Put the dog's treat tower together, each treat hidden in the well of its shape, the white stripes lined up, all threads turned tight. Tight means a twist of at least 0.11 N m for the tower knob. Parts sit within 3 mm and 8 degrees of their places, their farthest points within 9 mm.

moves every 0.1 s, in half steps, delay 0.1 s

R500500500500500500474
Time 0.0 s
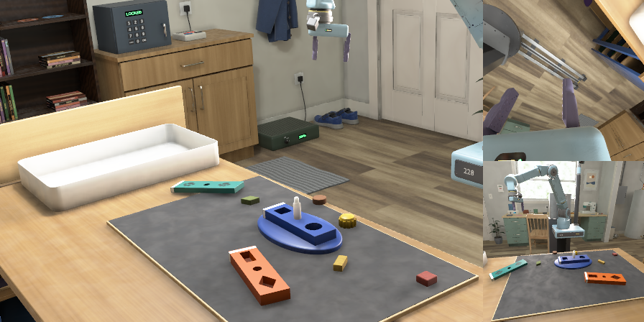C518 R545584707488599489401489508072e613509665

R499504492496502500500
R497512482492504499500
R495528460486506499500
R490546433480510501500
R485554417476510500500
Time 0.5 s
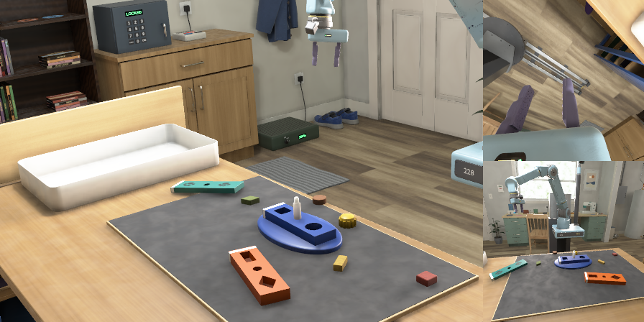C518 R544590698487597479402490515046e612509664

R485556413476510500500
R487556413478510501500
R488558411480510501500
R487556415480510503500
R487556413480510503500
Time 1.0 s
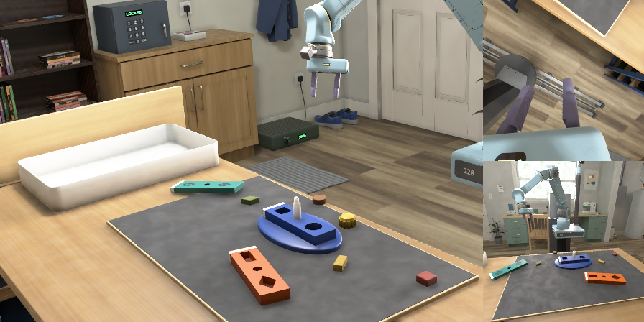C518 R541604676484591463403493525046e608512660

R487554417480510503500
R487556413480508505500
R487556415480508505500
R487554417480510505500
R487558415480510505500
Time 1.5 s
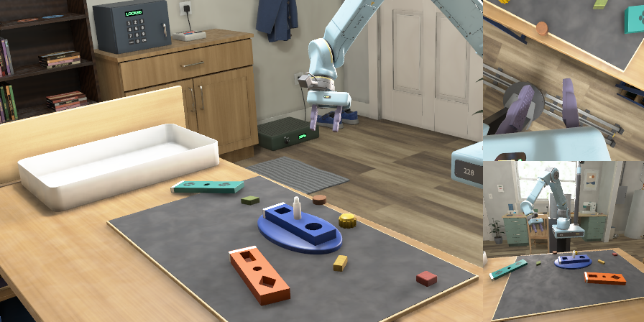C518 R537621650476581446407496536046e599518656

R487556417480510505500
R487556417480510507500
R485558417478510507500
R487554425480508507500
R490546439484508507500
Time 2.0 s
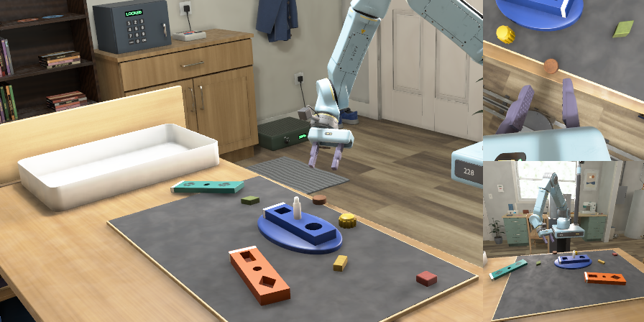C518 R534635629468569435410500544046e590527654

R493534457486506507500
R494522476490504505500
R497510492494504502500
hold
hold
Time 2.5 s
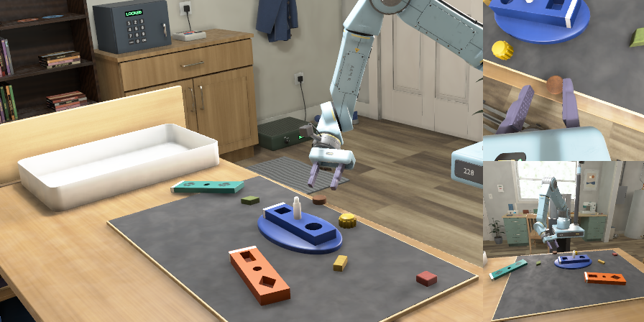C518 R533642621462561431413501549046e583535652

R498502498
R495508492500498502500
R493516488
R495520490
R498522494
R502518496
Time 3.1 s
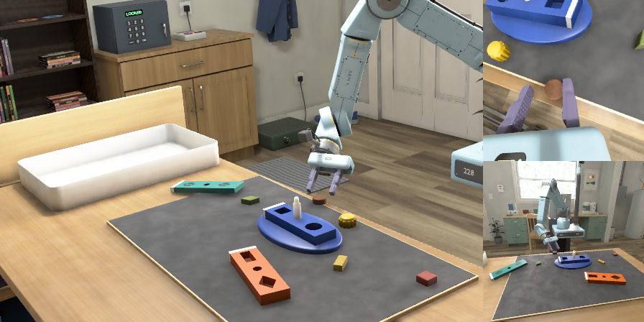C518 R531645619462561430412500548046e581538651

R502512498
hold
R500502500
R500500500500500500484
hold
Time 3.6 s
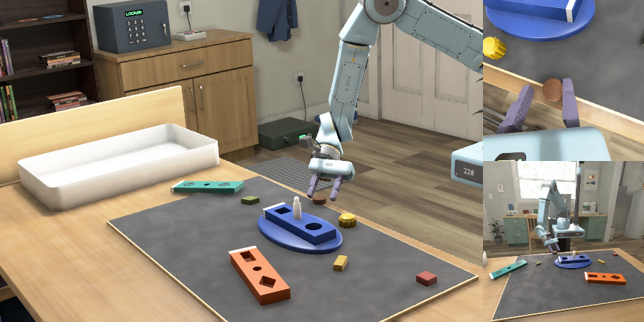C518 R532648618462561430412500548046e580540651

hold
hold
hold
hold
R500482498500500500497
R498460494
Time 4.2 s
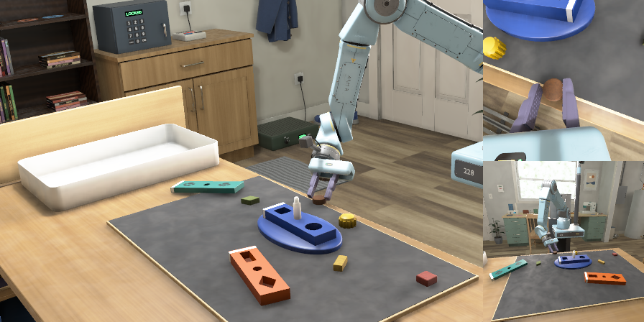C518 R532648618462561430412500548032e580540651

R497436478
R495422456500498498500
R490426431
R487438413500498500500
R486456405
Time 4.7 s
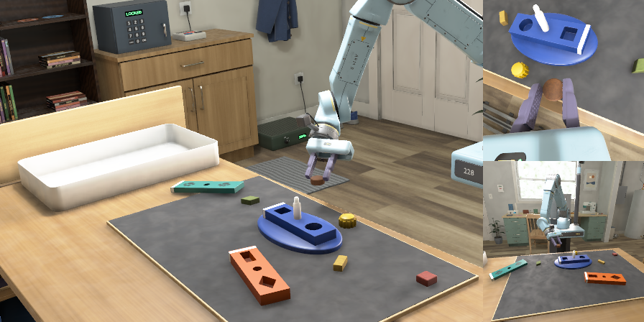C518 R530631609463561430412501547032e589528645

R484464399
R482476397
R484488397500498500500
R484510399
R486534409
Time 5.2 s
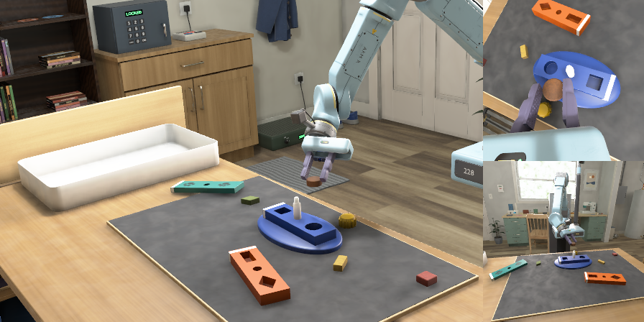C518 R526623581464561430411501546032e594527631

R490556437500498500500
R496562470
R499550492
R500532498
hold
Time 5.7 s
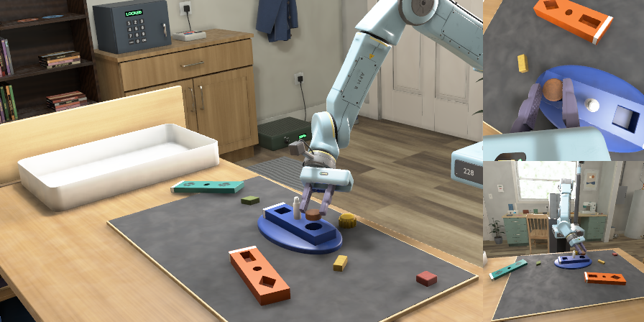C518 R524635566465561429411501545032e588539621

hold
R500500500
R500502500
hold
hold
